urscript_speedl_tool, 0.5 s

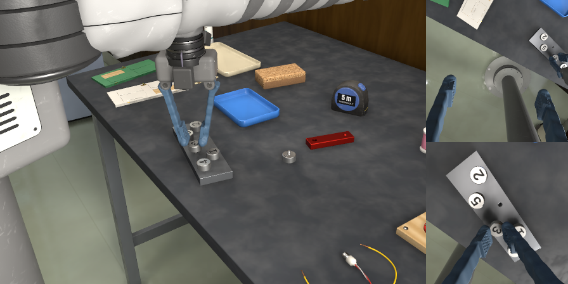R -61 439 756, 0 100 0, 99 0 -13, 17. L -245 195 868, 0 100 0, 75 0 -66, 124. Camera 1288, -3 51 86, 100 6 0

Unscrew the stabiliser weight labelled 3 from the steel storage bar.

speedl(in_tool([0.001, 0.000, 0.011, 0.01, 0.00, -0.08]), a=5) # right
rq_move(220) # right
speedl(in_tool([0.000, 0.000, 0.000, 0.00, 0.00, 0.00]), a=5) # left
rq_move(0) # left
